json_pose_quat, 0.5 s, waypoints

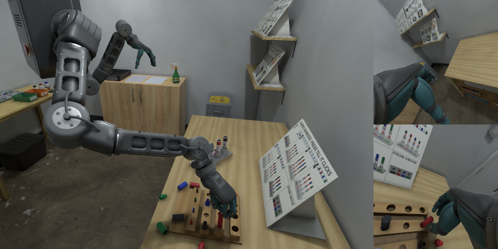R 232 -726 115, 0 0 -100, 16 -99 0, 28, tips 16 25 124, 23 69 125, 6 68 125, -10 40 66. L 454 70 420, 0 0 -100, -100 0 0, 96, tips 15 12 123, 21 -106 124, 4 -106 125, -13 -107 122. Camera -189 -1026 669, 59 67 -44, 76 -65 2
{"right": {"position": [0.232, -0.726, 0.115], "rotation": [0.001, -0.997, -0.080, 0.002], "gripper": 0.028, "thumb": [0.016, 0.025, 0.124], "index": [0.023, 0.069, 0.125], "middle": [0.006, 0.068, 0.125], "ring": [-0.010, 0.040, 0.066]}, "left": {"position": [0.454, 0.070, 0.420], "rotation": [0.000, 0.707, -0.707, 0.000], "gripper": 0.096, "thumb": [0.015, 0.012, 0.123], "index": [0.021, -0.106, 0.124], "middle": [0.004, -0.106, 0.125], "ring": [-0.013, -0.107, 0.122]}}

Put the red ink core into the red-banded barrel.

{"right": {"position": [0.235, -0.726, 0.097], "rotation": [0.000, -0.997, -0.081, 0.001], "gripper": 0.029, "thumb": [0.015, 0.024, 0.124], "index": [0.024, 0.069, 0.125]}, "left": {"position": [0.454, 0.070, 0.421]}}
